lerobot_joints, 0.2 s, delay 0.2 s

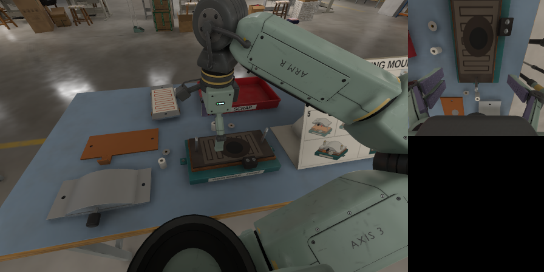R joints 86 108 -55 125 -54 106 -40, 521 -89 980, 0 1 -100, -100 1 0, 120. Torso joints 558. Base. Head -10 48. Camera 234 -14 1286, 66 -12 -74, -17 -98 0
{"j1.pos": 85.8, "j2.pos": 108.1, "j3.pos": -54.9, "j4.pos": 124.7, "j5.pos": -53.7, "j6.pos": 105.6, "j7.pos": -39.7, "grip.pos": 100, "t1.pos": 557.6, "forward.pos": 0.0, "left.pos": 0.0, "turn_left.pos": 0.0, "pan.pos": -9.9, "tilt.pos": 47.9}

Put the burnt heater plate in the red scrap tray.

{"j1.pos": 87.4, "j2.pos": 106.9, "j3.pos": -56.2, "j4.pos": 125.8, "j5.pos": -55.4, "j6.pos": 105.1, "j7.pos": -41.2, "grip.pos": 100, "t1.pos": 556.9, "forward.pos": 0.0, "left.pos": 0.0, "turn_left.pos": 0.0, "pan.pos": -9.9, "tilt.pos": 47.9}
